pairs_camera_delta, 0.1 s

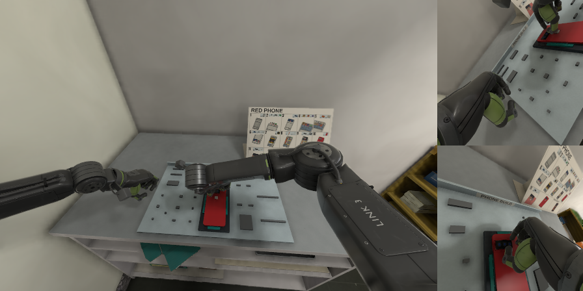R -10 187 604, 0 79 61, 61 -49 63, 7, tips 18 31 106, 18 63 108, 6 43 74, -10 40 66, -22 39 60. L -269 184 561, 0 79 61, -49 53 -69, 5, tips 17 -32 107, 18 -61 108, 6 -43 75, -10 -40 67, -21 -39 60. Base. Camera 560, 0 -79 -61

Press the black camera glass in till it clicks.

R: position x=-6 y=+2 z=+5 rotation rx=-0.1 ry=+7.4 rz=+5.9 grip=+1 thumb thumb_x=+0 thumb_y=-1 thumb_z=+0 index index_x=+0 index_y=+0 index_z=+0 middle middle_x=+0 middle_y=+0 middle_z=+0 ring ring_x=+0 ring_y=+0 ring_z=+0 little little_x=+1 little_y=+0 little_z=+0 | L: position x=+0 y=+0 z=+0 grip=+1 thumb thumb_x=+0 thumb_y=+0 thumb_z=+0 index index_x=+0 index_y=+0 index_z=+0 middle middle_x=+0 middle_y=+0 middle_z=+0 ring ring_x=+0 ring_y=+0 ring_z=+0 little little_x=+0 little_y=+0 little_z=+0 | base forward=+0 left=+0 turn_left=+0.0
